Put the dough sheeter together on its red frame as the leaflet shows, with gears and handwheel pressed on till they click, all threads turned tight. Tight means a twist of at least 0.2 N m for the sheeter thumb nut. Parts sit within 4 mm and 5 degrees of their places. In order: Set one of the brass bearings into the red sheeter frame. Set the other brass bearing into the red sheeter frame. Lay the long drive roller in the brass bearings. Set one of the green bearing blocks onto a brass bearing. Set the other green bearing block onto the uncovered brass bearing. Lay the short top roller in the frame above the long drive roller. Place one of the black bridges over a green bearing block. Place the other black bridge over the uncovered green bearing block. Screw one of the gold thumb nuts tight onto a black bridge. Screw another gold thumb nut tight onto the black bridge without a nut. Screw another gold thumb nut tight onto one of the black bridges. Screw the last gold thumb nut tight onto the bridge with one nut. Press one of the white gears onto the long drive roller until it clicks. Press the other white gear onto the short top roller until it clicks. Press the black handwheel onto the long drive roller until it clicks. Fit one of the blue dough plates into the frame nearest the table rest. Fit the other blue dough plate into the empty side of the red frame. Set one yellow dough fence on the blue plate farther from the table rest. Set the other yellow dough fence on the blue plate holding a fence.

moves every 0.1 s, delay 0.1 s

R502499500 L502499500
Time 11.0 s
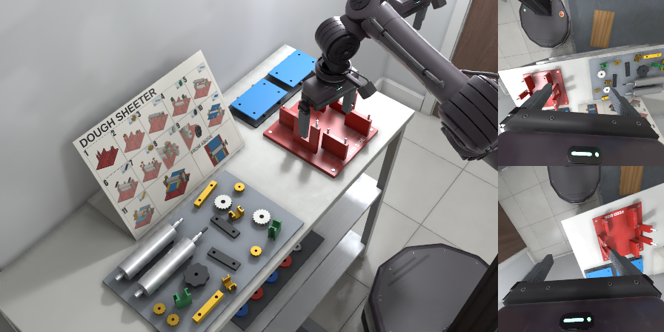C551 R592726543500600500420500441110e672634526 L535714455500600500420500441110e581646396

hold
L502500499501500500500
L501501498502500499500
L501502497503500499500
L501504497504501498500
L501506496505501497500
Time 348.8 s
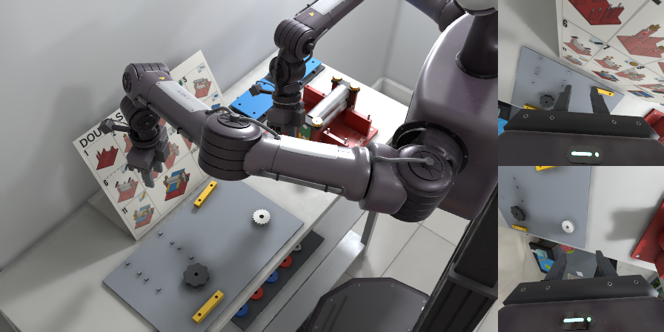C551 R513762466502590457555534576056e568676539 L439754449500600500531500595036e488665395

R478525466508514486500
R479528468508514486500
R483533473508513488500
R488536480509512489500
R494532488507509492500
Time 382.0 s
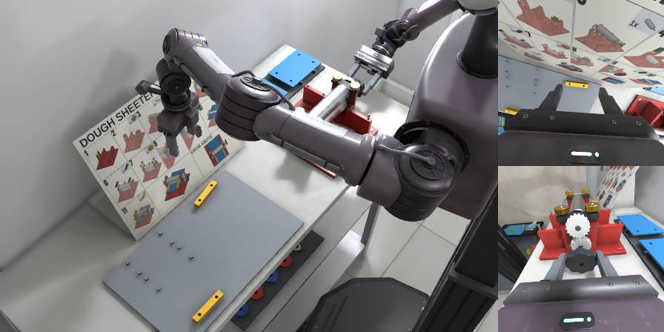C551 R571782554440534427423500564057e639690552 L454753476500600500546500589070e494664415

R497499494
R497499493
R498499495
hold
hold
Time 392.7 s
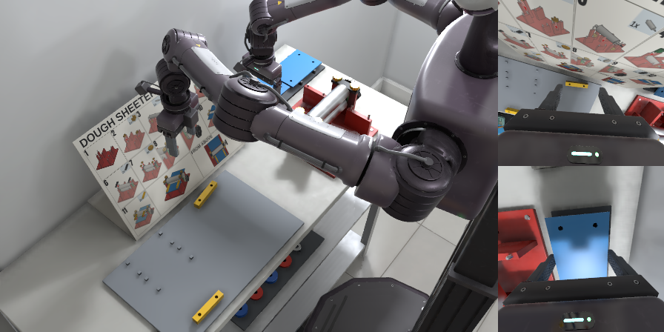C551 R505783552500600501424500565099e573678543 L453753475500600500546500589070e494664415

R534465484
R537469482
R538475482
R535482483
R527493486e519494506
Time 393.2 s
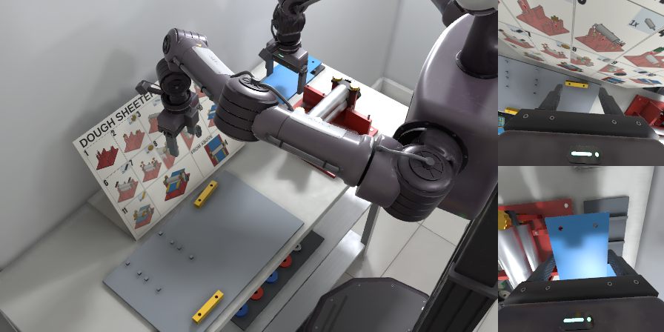C551 R523767544500600501424499564099e594669553 L454753475500600500546500589070e494664415

R519502490
R510506495
R503506498
R500503498500499500500
hold
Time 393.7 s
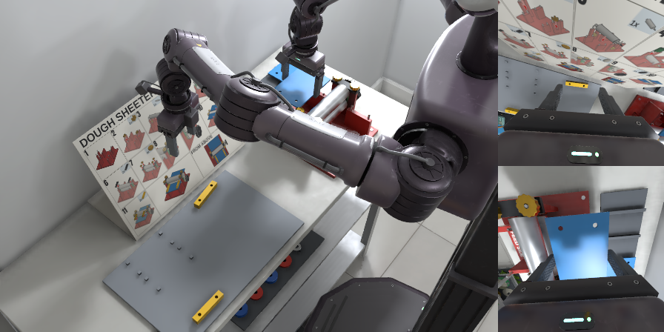C551 R530768541500600500424500564099e597669554 L453753475500600500546500589070e494664415

hold
R501498499
hold
hold
R500499499
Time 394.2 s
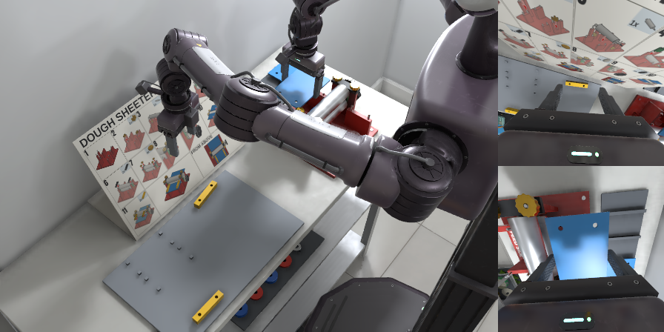C551 R530768541500600500423500564099e597669554 L454753475500600500546500589070e494664415

hold
R500499498
hold
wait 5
R500504499
R500510498
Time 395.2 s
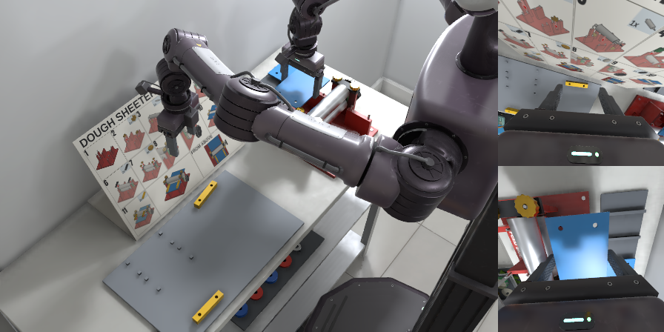C551 R530769541500600500423500564099e596670554 L454753475500600500546500589070e494664415

R500516498
R500518498
R500514498
R501507498
R501502498
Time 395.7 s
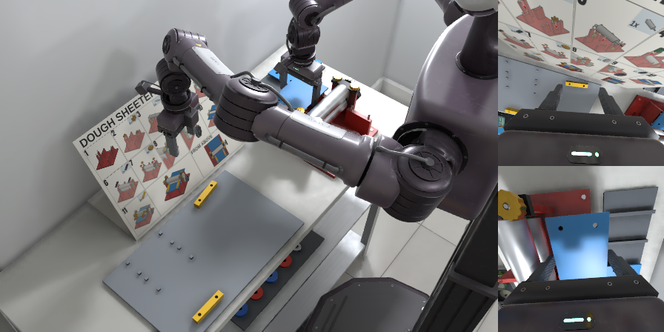C551 R529777541500600500423500564099e594673553 L454753476500600500546500589070e494664415

hold
hold
hold
R501500499500500500510
R501500499501500500507
hold
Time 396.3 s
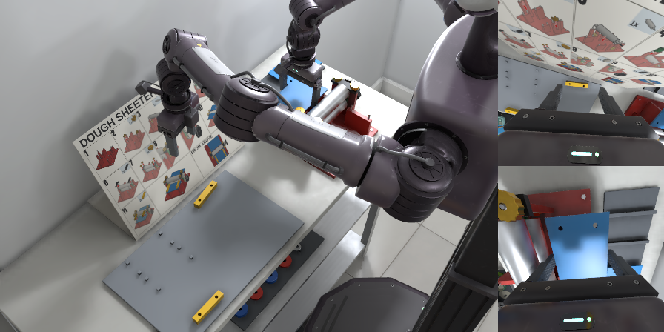C551 R529777541500600501423500564100e594673553 L454753475500600500546500589070e494664415

hold
hold
R501495498
R501490498
R500482499
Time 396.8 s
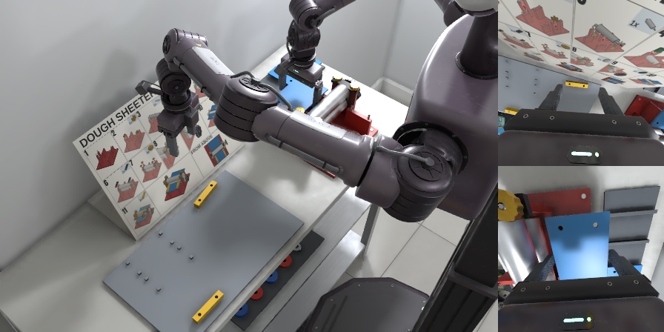C551 R530776541500600501423499564106e594672554 L454753475500600500546500589070e494664415

R500477499
R501477499
R500480499
R500486499
R500492498
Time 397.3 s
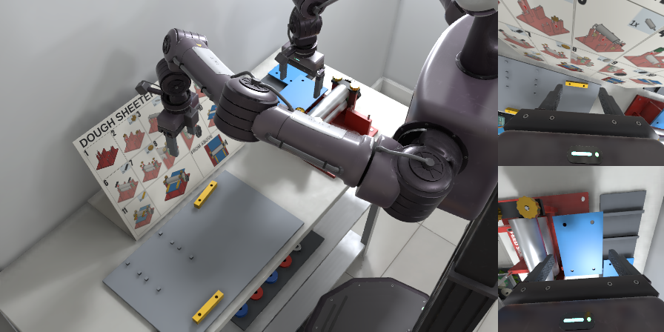C551 R529766541500600501423499564106e597668554 L454753475500600500546500589070e494664415

R501496498
hold
hold
hold
R499496498
R497491497
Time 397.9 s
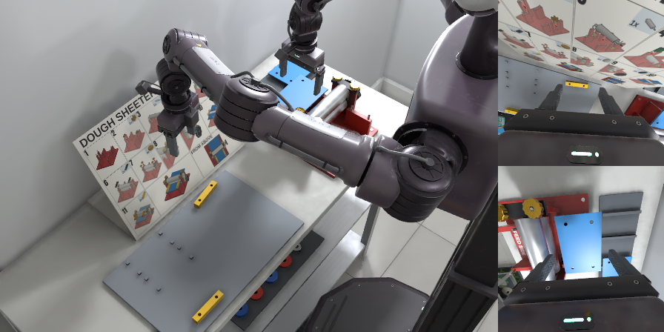C551 R529764541500600501423499564106e597668554 L454753475500600500546500589070e494664415

R491485494499498500500
R484482490499496500500e482486493
R477480486500496500500e474481489
R474481485501496500500e472484487
R478486487500496500500
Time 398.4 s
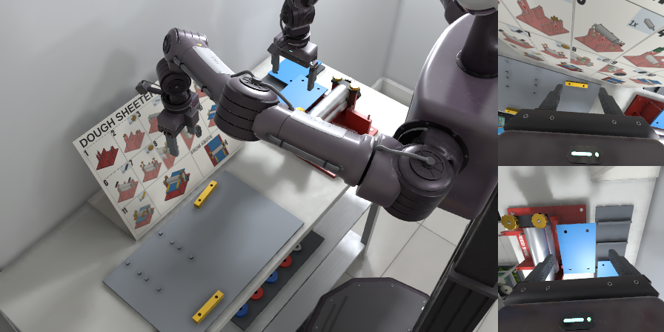C551 R521756537500600500420500560106e588661550 L454753475500600500546500589070e494664415

R483492490500497500500
R489497493500498500500
R495500496
R499500498
hold
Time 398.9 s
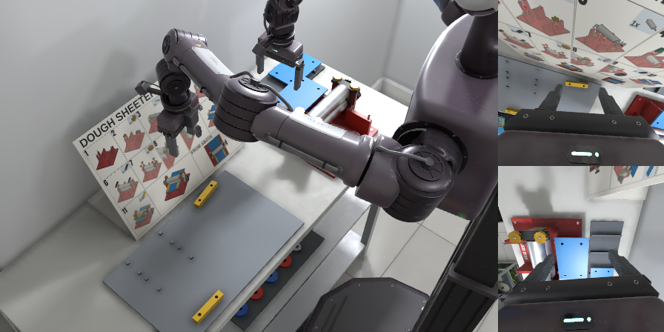C551 R514753533500600500417500556106e582660547 L454753475500600500546500589070e494664415

hold
hold
hold
B499494500
B497483500
B494471499
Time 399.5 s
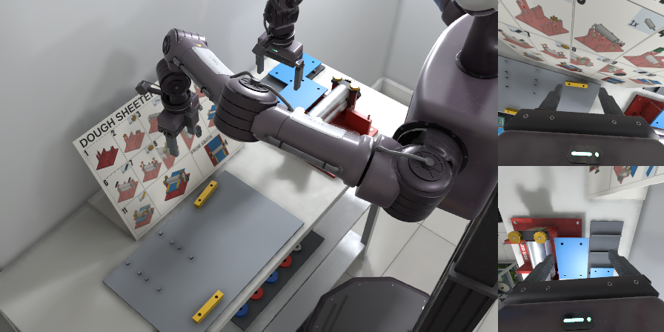C551 R515753534501600501417500556106e584660550 L454754477501600501546499589070e496664417

B492461498
B491453498
B490447498
B490445498
B490447499
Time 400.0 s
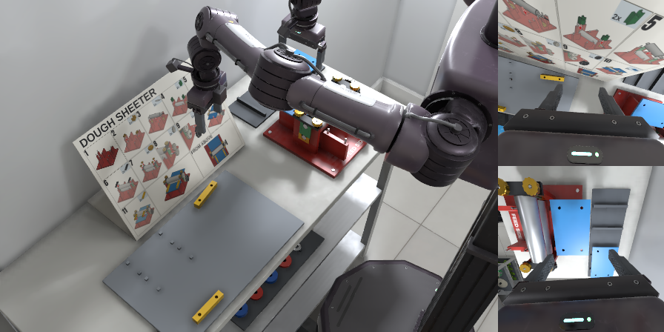C551 R534753556500600500418500557106e602660570 L473753499500600500547500588070e513664438

B491451499
B492457499
B493465498
B495475499
B498487500
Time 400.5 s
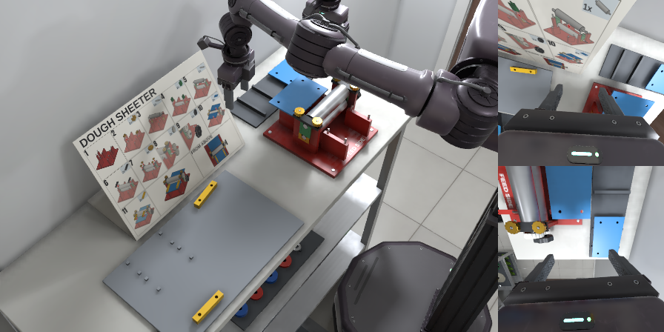C551 R549754574500600500418500557106e617660587 L488753517500600500547500588070e527664455

hold
hold
hold
hold
hold
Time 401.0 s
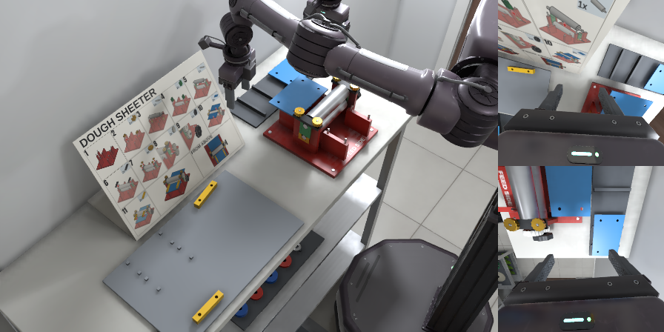C551 R548753573500600501418500557106e617660587 L487754516501600500547499588070e528664456

hold
hold
hold
hold
hold
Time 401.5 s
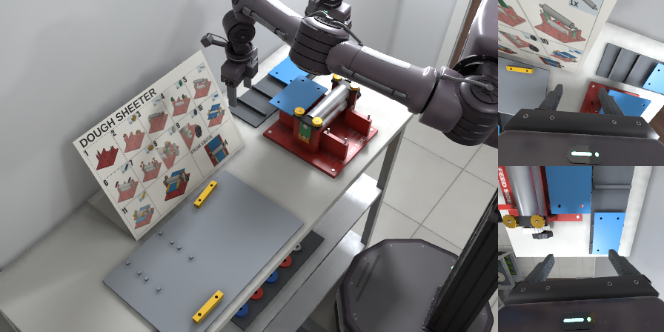C551 R549753574500600500418500557106e618660588 L488753517500600500547500588070e528664456

R501501497500504500460 L505502499500497500466
R501503496500510500460 L510505501500491500500
R500505495500519500460e493502497 L518509503500481500500
R499506494500528500500e492501496 L524512504500472500500
R498507493500535500500e492505496 L528514505500465500500e498510500
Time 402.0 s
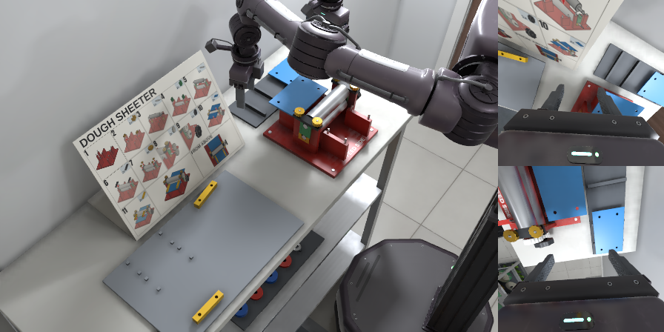C551 R548756572501600500437500578093e616661587 L494757519500600500522500598050e527667455

R498507491500539500460 L532514506500461500500e500509502
R498507491501541500460 L534514507500459500500e501510504
R498507491501541500470e491504496 L533515507500459500500e502511505
R498507490500541501500e491504496 L529521506500460500500e502516505
R497506490500541501500 L522525504500461500500
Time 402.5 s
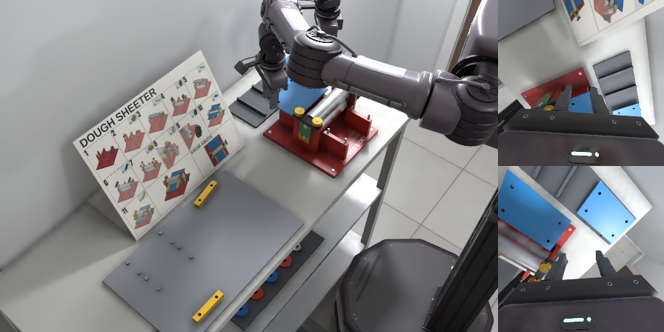C551 R546760568500600500508500600042e613664586 L511767523500600500449500586036e526672455

R498506490500541500500e492506496 L513525502500469500500
R497505490500541500500e491503495 L506521500500480500500
R497505489500541500500e492507496 L502514498501490500500
R498506489500541500500e492509496 L501508498
R499507490500541500500e490505494
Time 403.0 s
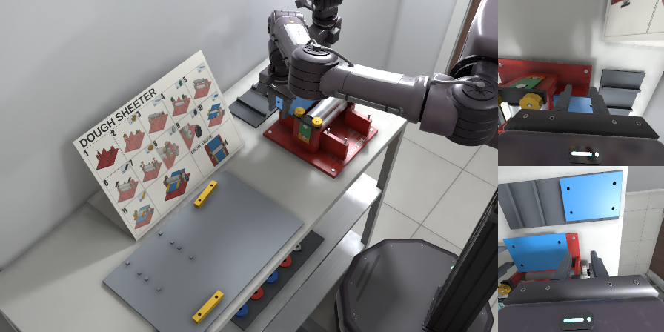C551 R545764563500600500576500565036e610668585 L514777524500600500423500564036e527680456

R498507491500541500500e492505495
R499509493500541500500
R499509494500541500500
R499509495500541500500
R500511496500541500500e494508497
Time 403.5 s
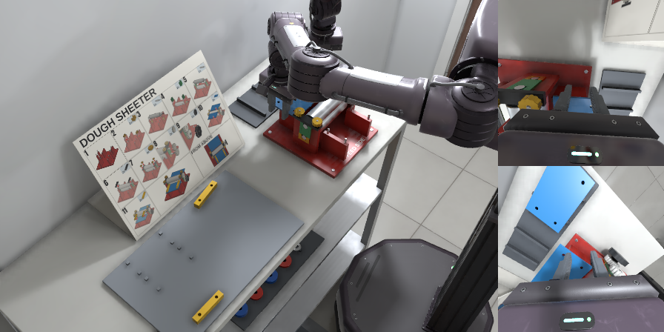C551 R544769559500600499600500493036e608673584 L514777524500600500424499564036e527680456

R500511497500540500500e494504496
R500510497500538500500e494509497
R501511498500530500500e497513498
R500510499500520500500e496510497
R501509499500510500500 L501500499
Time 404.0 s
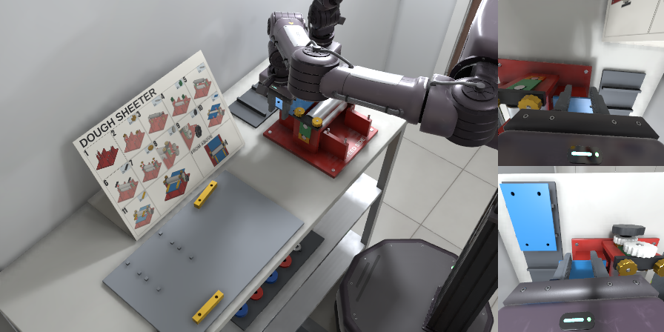C551 R543775559500600499578499437036e607677583 L514777524500600500424500565036e527680456

R501505499
R501503499
hold
R501499499
hold
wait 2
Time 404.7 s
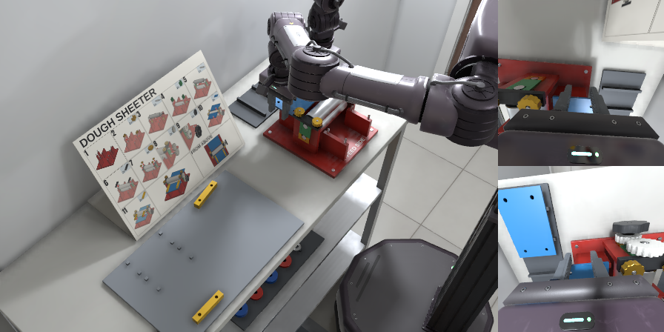C551 R543777559500600499576500435036e607678583 L514777524500600500424500565036e527680456

hold
L500499498
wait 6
R499500498501499500500 L502500501500499500500
R497500498501498500500 L503501503
R496499497 L503501503500499499500
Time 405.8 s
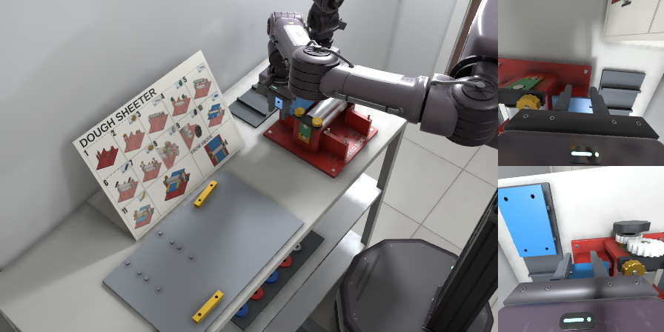C551 R542777559500600500577500436036e606678582 L514777525500600500423500564036e528681457

R498499496 L503500502
R499499497
L503499501
R499498496 L503498501
R500496496 L504496500
R503496493 L506496498
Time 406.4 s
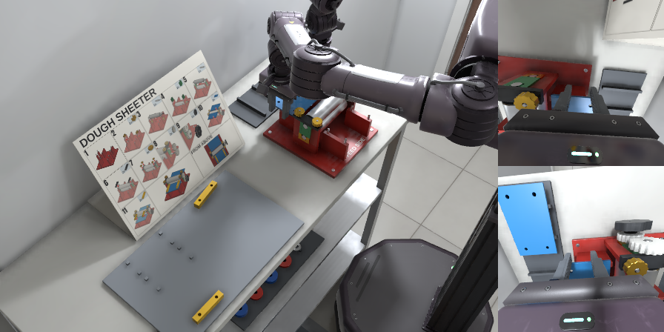C551 R542777558501600501577500436036e606678582 L515777525500600500423501563036e528681458

R506497491 L510498495
R508499489 L511499494
R507499490499501501500 L510499495500501500500
R504499493 L507498498
hold
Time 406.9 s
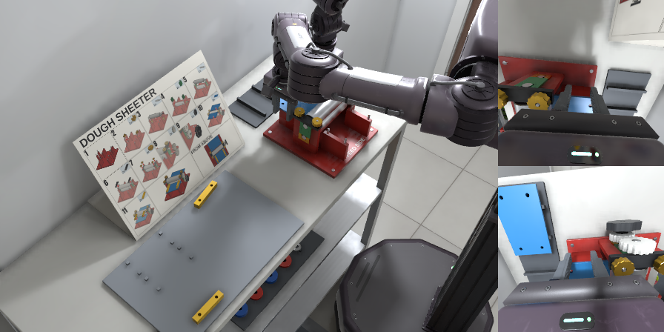C551 R546777555500600500577500436036e608679583 L518777522500600499423501564036e527680455

L503499501
hold
hold
hold
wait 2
R499499496 L503500501
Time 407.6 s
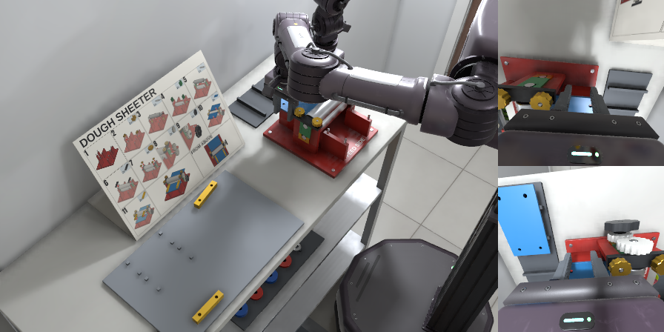C551 R546777555500600500577500436036e608679583 L518777522500600499423501564036e527680455

R499500496 L503501501
R499501496 L503502501
R499502496 L503502501
R499502496 L503501501
R499501497 L503501501
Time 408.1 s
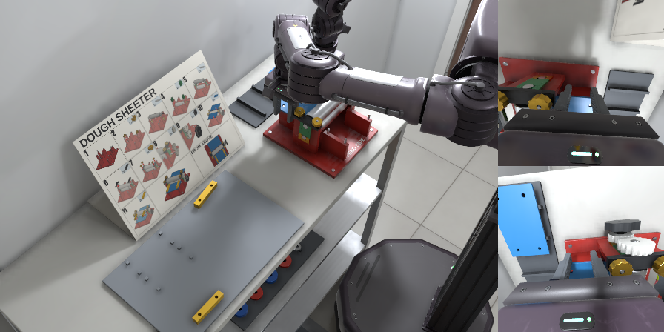C551 R546778555500600500577500436036e607679583 L518778522500600499423501564036e527681455

hold
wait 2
R499500496 L502500501
R499501496 L502501501
R499501497 L503502501
R499501497 L503501501
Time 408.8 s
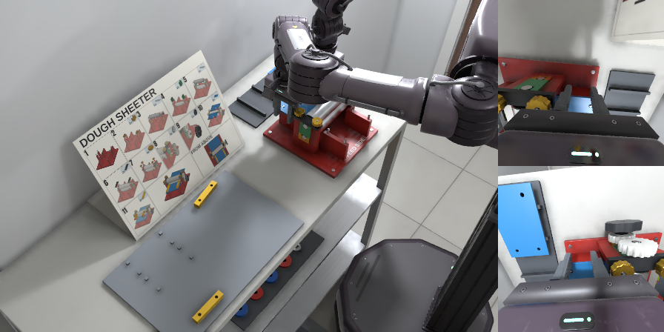C551 R546779555500600500577500436036e607680583 L518779522500600499423501564036e527682455

L503500501
R499500496
hold
hold
R501500500500500500540 L498500498
R503500505500500500540 L494498494
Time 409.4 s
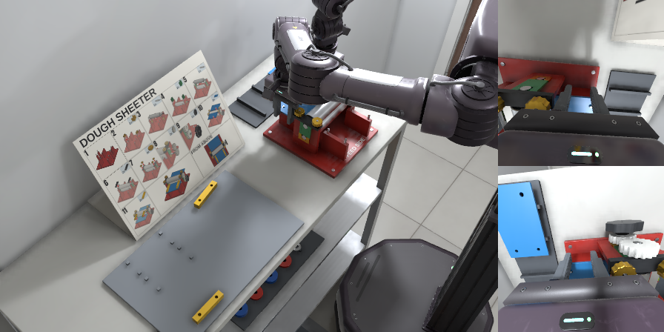C551 R546779555500600500577500436036e607680583 L518780522500600499423501564036e527682455

R506499516500501500540 L486489488501500500500
R506497525500501501540 L479478486
R498494534500500501540 L474468486500499500500e495478492
R489493540500500500540 L471462487e498469496
R480494541500500500534 L469459491500499500500e501468500
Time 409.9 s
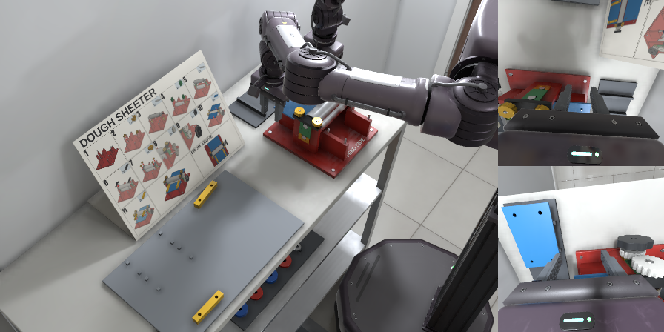C551 R545778571500600500576500435083e611678585 L506767516500600500423500563036e524672448

R474498539500500500500 L471461494e504473505
R473505533 L475471496500499500500e505483508
R475511526 L479481497
R483515517 L486491497
R492516508 L492496497
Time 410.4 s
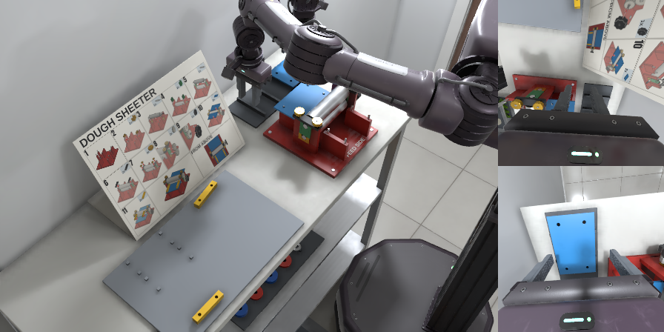C551 R531782587500600500576499435110e599682576 L492754514501600500422500562036e525663450

R499512503
R501507500
hold
R502500498 L501500499
hold
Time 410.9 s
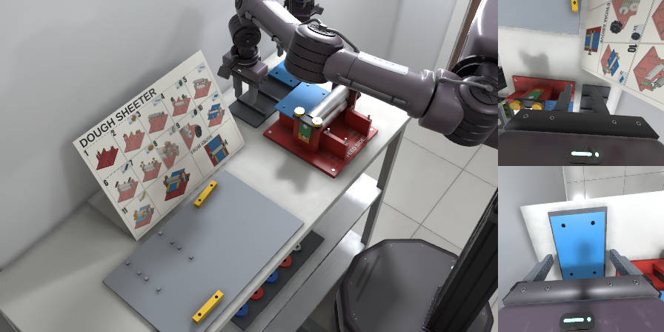C551 R530786588500600500576500435110e597685573 L491753514500600500422500562036e525663450

hold
hold
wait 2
R503499499 L502499498
R504499499
hold
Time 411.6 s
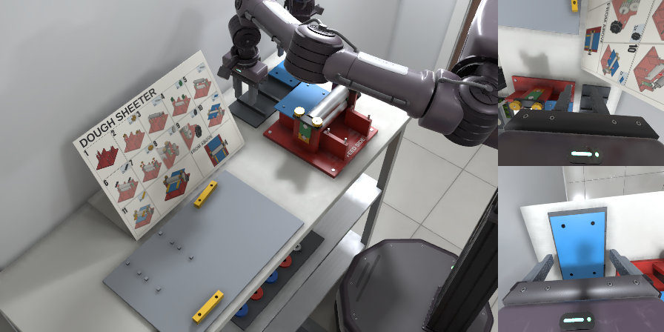C551 R531786589500600500576500435110e598685574 L491754514500600500422500562036e525663450

hold
hold
R502502498
R501506498
R501511498
R502512499
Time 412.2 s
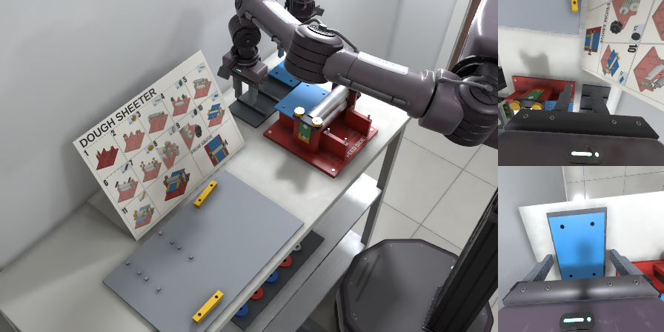C551 R530788588500600500576500435110e597687573 L491753514500600500422500562036e525663450

R502509499
R502505499
hold
hold
hold
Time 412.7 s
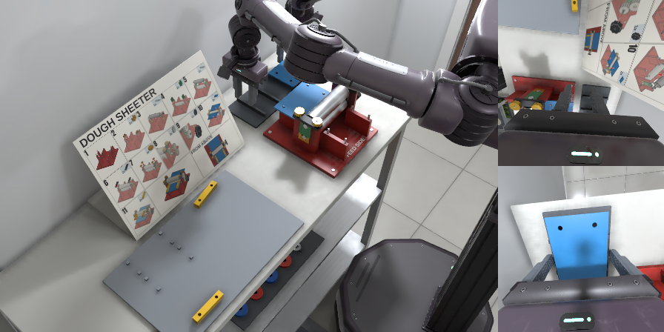C551 R530792589500600500576500435110e596689571 L491754514500600500422500562036e525663450

hold
hold
R502499499500500500460
R502499499500500500460
R502499499500500500460
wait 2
R503499498500500500460
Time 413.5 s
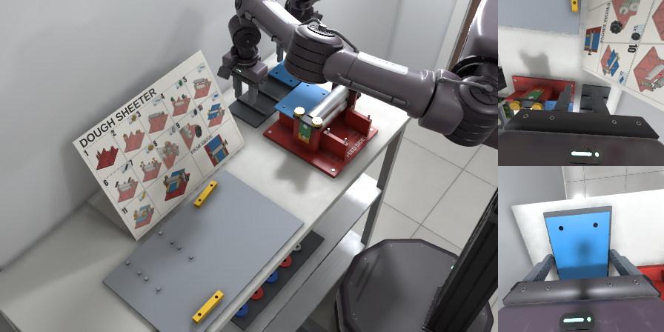C551 R530792589500600500576500435100e596689571 L491754514500600500422500562036e525663450

R503499498500500500490
R503499498500500500490
R502499499500500500490
R502499499
hold
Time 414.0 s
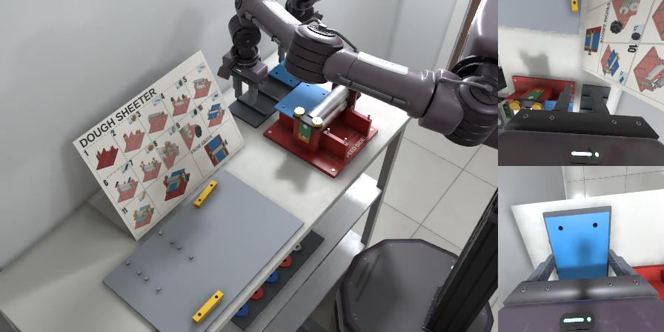C551 R530792589500600500576500435099e596689571 L491754514500600500422500562036e525663450

R503498498
R503494498
R504489498
R507480495
R511472490e511481515
